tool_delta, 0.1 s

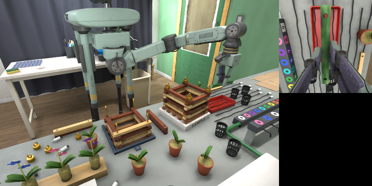R 427 320 739, 0 100 0, -42 0 91, 15. Base. Camera 471, -1 46 89, 100 1 0

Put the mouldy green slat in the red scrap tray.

R498500559500500500494 B500500500
